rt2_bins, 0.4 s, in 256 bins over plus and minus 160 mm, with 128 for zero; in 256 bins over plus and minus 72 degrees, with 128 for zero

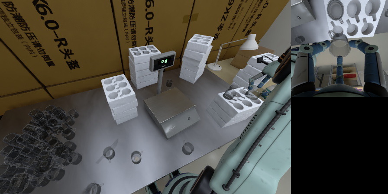R 208 -521 1125, 0 0 -100, -63 -78 0, 53, tips 0 -34 146, 30 18 146, -29 17 146. Base. Head -22 47. Camera 47 179 1505, 63 -26 -73, -38 -93 0

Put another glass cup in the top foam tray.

0 128 128 128 128 128 128 187 128 128 128 128 128 128 128 128 128 128 77 128 128 128
